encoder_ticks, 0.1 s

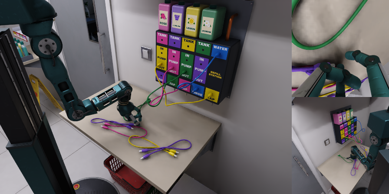R joints -20 1 105 9 -111 42, 418 96 917, 48 -12 -87, 81 -31 50, 31, tips 0 30 106, 18 11 153, -18 11 152. Torso joints 823. Base. Camera 338 -815 1713, 12 82 -56, 99 -16 -2
1822,2057,3238,2154,782,2523,31,0,30,106,18,11,153,-18,11,152,823,0,0,2048

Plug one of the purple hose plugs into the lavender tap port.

1832,2059,3226,2161,783,2515,31,0,29,106,18,10,152,-19,10,152,823,0,0,2048
